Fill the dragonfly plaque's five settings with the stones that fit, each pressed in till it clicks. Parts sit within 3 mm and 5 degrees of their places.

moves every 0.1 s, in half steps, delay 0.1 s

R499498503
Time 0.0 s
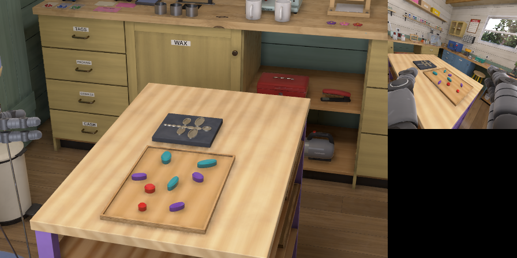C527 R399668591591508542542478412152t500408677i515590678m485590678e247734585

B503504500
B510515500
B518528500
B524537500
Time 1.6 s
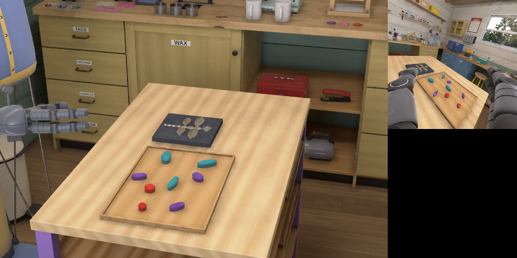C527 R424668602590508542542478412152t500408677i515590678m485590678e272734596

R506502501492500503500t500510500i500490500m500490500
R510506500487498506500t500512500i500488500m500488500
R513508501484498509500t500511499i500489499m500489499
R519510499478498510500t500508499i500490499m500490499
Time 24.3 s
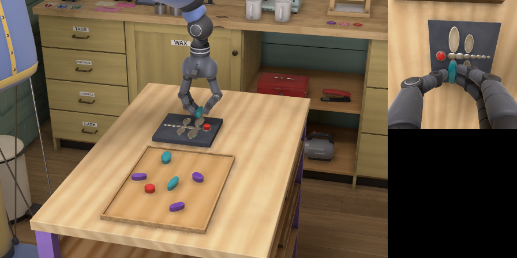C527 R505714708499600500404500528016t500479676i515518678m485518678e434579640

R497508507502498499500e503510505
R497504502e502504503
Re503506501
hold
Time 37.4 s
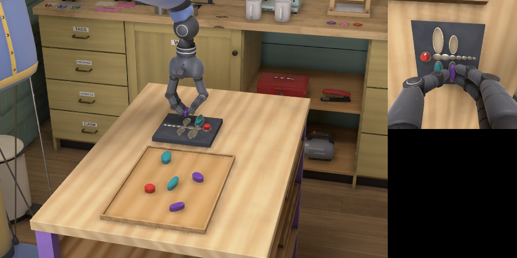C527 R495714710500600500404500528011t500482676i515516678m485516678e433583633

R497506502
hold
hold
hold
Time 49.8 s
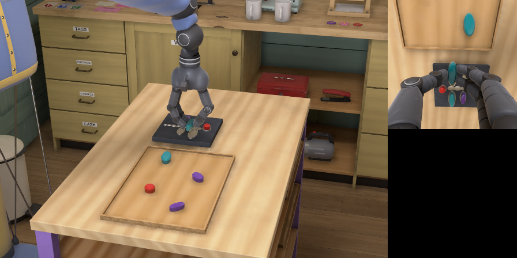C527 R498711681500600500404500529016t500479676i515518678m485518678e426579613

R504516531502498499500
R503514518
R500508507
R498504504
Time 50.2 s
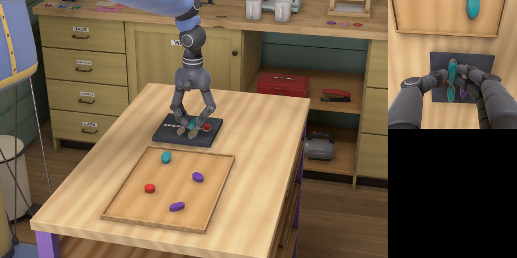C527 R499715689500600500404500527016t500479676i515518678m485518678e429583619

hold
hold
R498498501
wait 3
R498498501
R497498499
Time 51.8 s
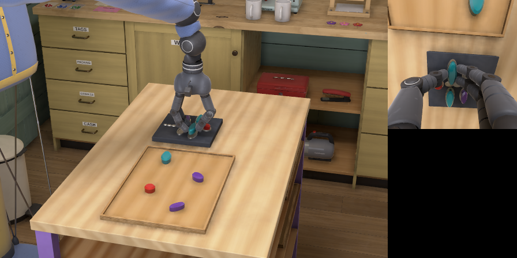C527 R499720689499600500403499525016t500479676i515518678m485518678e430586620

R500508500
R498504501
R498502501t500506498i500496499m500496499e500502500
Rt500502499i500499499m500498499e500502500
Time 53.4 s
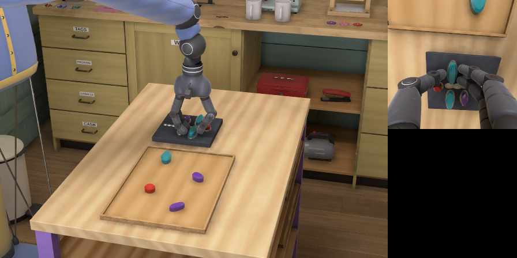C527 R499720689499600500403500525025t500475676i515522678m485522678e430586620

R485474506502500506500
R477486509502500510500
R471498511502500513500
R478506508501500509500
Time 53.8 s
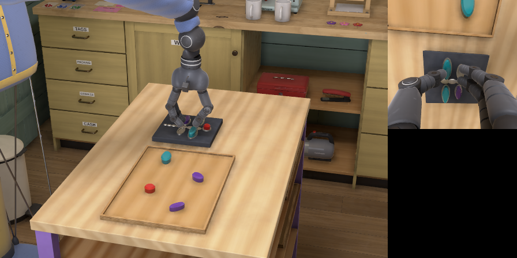C527 R495715690494600501403494525025t500476676i515523678m485523678e429584619

R491512504
R497516502
R498518501e505510507
R497526502
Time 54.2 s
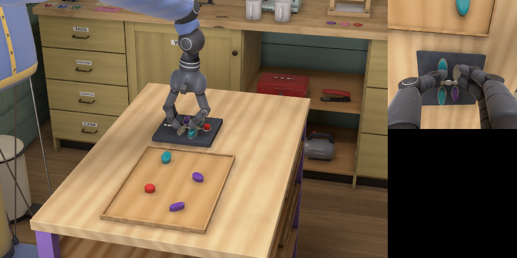C527 R493717690492600502404492526023t500477675i515523678m485523678e430585620

R495534503t500497502
Rt500496503
R492530503
Rt500493505
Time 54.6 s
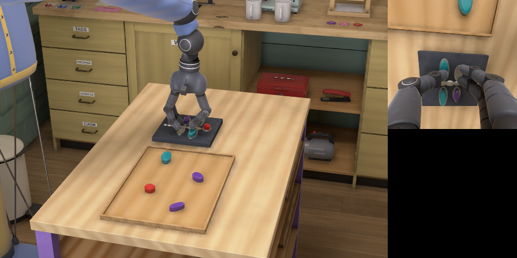C527 R494718690495600501404494526020t500480673i515523678m485523678e430585620

Rt500492506
R491524504t500494505i500499500m500499500
R490502502t500495503i500497499m500497499
R491478501t500496503i500499500m500499500
R494464487502502506500
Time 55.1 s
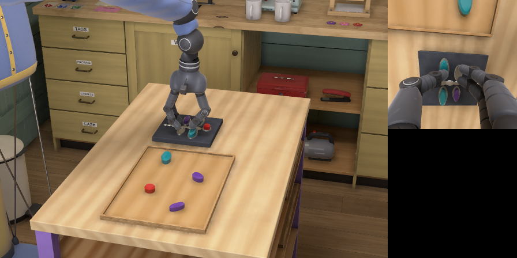C527 R494717690494600501403494525021t500478676i515522678m485522678e430585620

R495458472499506503500m500501500
R495472450498512501500t500501500
R494488431500518500500t500501499
R495498411499522498500
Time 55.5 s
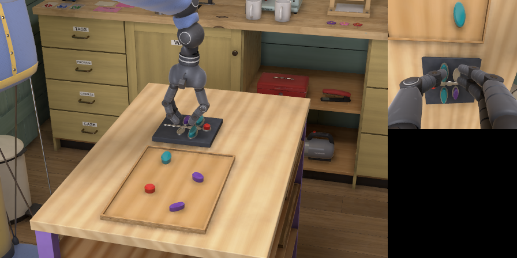C527 R493711684492600501405492530023t500476677i515522678m485522678e427580615

R494500397496526498500e467500431
R494498392496528498500e464500430
R494496392497526499500e462502431
R494498392497526499500e461506432
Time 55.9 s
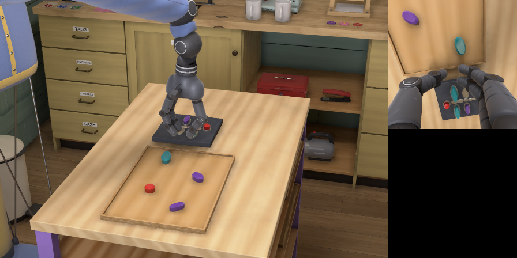C527 R492711662494600502412494548022t500477676i515522678m485522678e419580599

R495498394496526498500e461508437
R495500394496526498500e459504441
R494498392498528497500
R494498392498528497500
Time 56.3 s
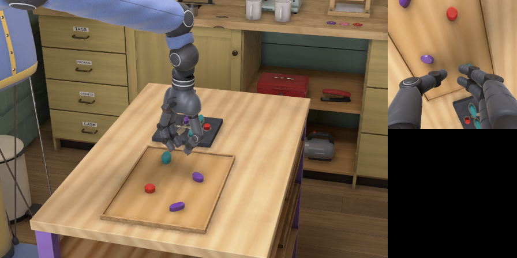C527 R490711638496600501423496564022t500477676i515522678m485522678e410581584

R494498392497526499500
R494498392497526499500
R495498394498526497500e462508456
R496504403498524497500
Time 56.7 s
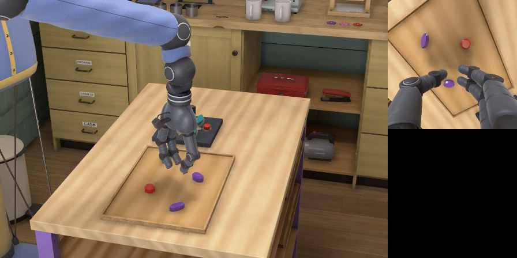C527 R489711614497600501438497578022t500477676i515522678m485522678e400582572

R496508417498522497500
R496516435497518499500
R496518452497512499500
R498518472499508498500
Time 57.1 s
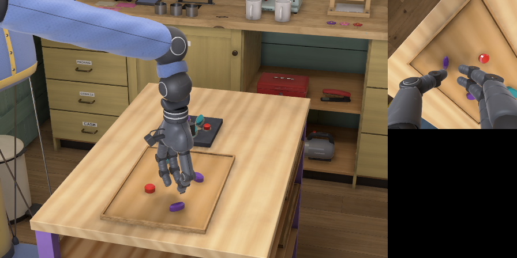C527 R488713594499600501452499588022t500477676i515522678m485522678e393585564

R500512486
R499506496
R498504501
hold
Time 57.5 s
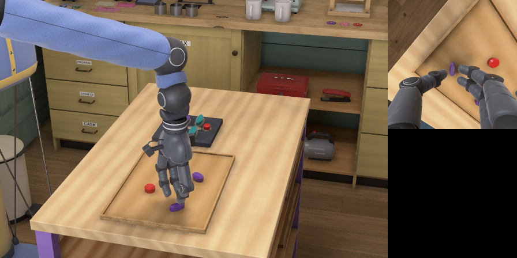C527 R487717590500600501455499589022t500477676i515522678m485522678e391587562

hold
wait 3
R501496504
hold
hold
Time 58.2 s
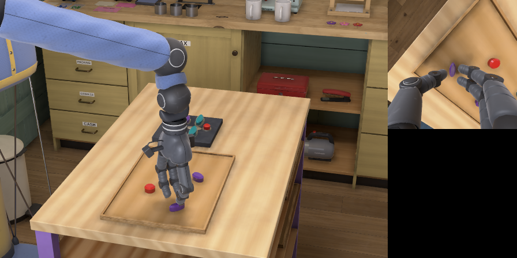C527 R487717590500600500455500589022t500477676i515522678m485522678e392588562

hold
R501506504500504500500
R503516505500508500500
R501522504
R499522503
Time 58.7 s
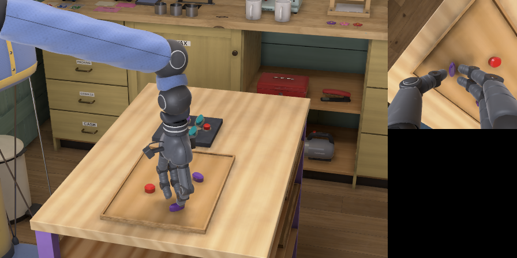C527 R488719590500600500458499591022t500477676i515522678m485522678e392589562

R499518503e509512506
R499512503
R499504503
R498502501
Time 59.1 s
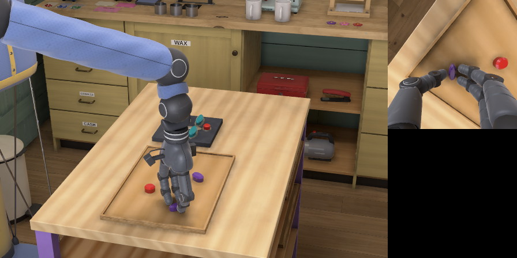C527 R488724590500600500458499591022t500477676i515522678m485522678e393591563

Rt500504500i500496500m500496500
Ri500495500m500495500
Rt500504500i500495500m500495500
Rt500504500i500495500m500495500
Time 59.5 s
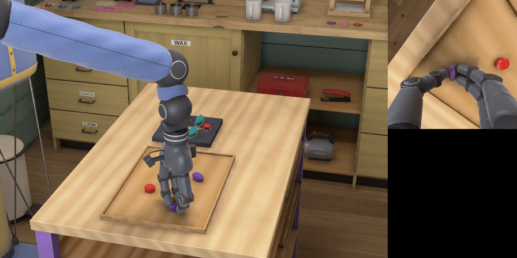C527 R488724590500600500458500591017t500480676i515519678m485519678e393592563

Rt500504500i500495500m500495500
Rt500501500i500499500m500499500
Rt500503499i500497499m500498499
Rt500506498i500495498m500496498
Rt500508496i500493497m500494497
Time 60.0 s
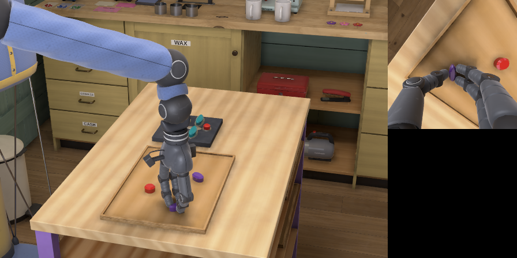C527 R488724590500600500458500591013t500481677i515517679m485516679e393592563

Rt500508497
Rt500508497m500494498
hold
Ri500493498
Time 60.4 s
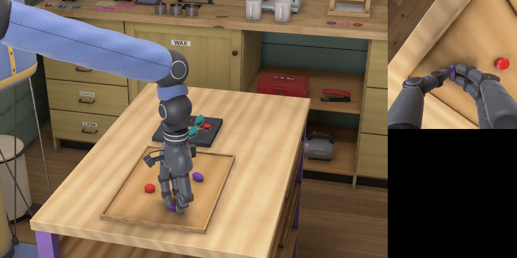C527 R488724590500600500458500591011t500482676i515516678m485515678e393592563

R499494503
R499478503
R499460506
R499454516500498500500
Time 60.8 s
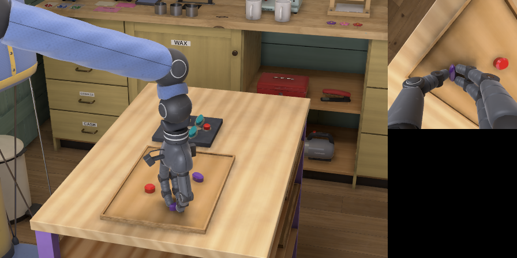C527 R488723590500600500458500591011t500482676i515516678m485515678e393591563

R499456530500494500500
R501464550498488501500
R501468568498484501500
R502478587500480500500e529486531
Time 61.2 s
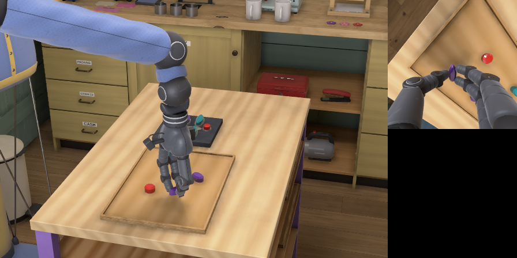C527 R488714596500600500454500589011t500482676i515516678m485515678e393586564

R500486598500478500500e532486536
R500492605500476500500
R501494604500476500500
R500496602500476500500
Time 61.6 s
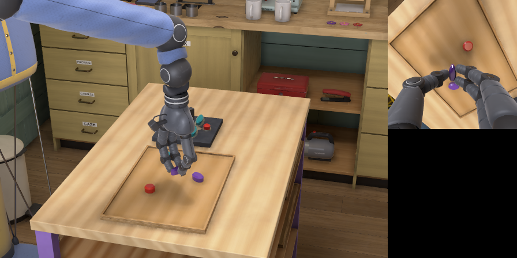C527 R488711616500600500440500580011t500482676i515516678m485515678e400582572

R500498602501476502500
R498498603501476502500e540498550
R500498605502474499500e540496555
R501496604502474499500
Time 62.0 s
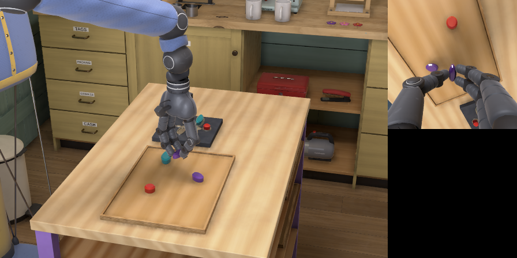C527 R489711638499600500426500568011t500482676i515516678m485515678e408581582

R500496605502476499500
R498498603500476500500
R500500602500476500500
R501498604500476500500e538496569
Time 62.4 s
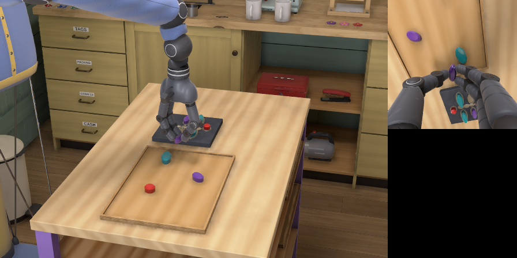C527 R489711660500600500415500552011t500482676i515516678m485515678e416580595

R500498602502476499500
R500498595502478499500
R498504582500480500500
R498510564500484500500
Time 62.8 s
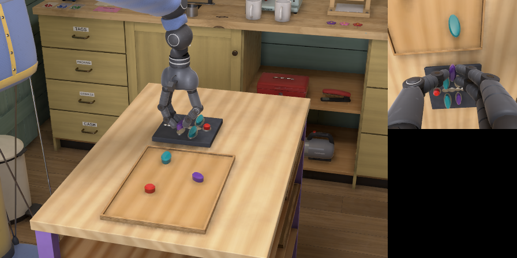C527 R490711682500600500407500537011t500482676i515516678m485515678e424579609

R501516548500490500500
R501516529502494499500
R498514518502496499500
R497508507
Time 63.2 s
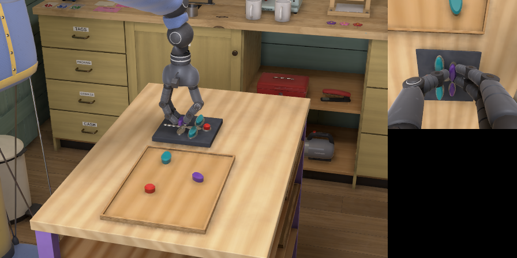C527 R490714693500600500404500528011t500482676i515516678m485515678e428582617

R498504504
R498502501500500500500
hold
hold
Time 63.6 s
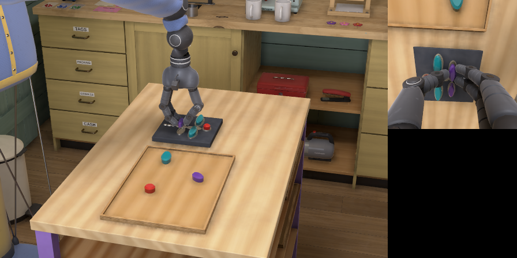C527 R490716694500600500404500527011t500482676i515516678m485515678e429583618

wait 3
R498498501
hold
hold
R497506502500502500500
R497514502500506500500
R498518501
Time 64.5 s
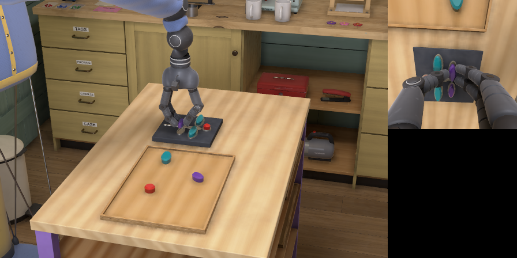C527 R490717694500600500404500528011t500482676i515516678m485515678e429584618

R499516503
R499512503
R499508503
R498504501
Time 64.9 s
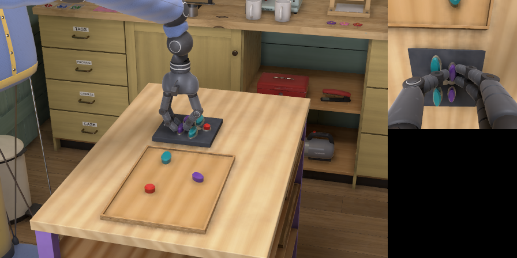C527 R490721694500600500404500530011t500482676i515516678m485515678e429587618

R498504501t500506498i500494498m500496499
Rt500502499i500498499m500499499
Rt500499500i500501500m500501500
Rt500497500i500502500m500502500
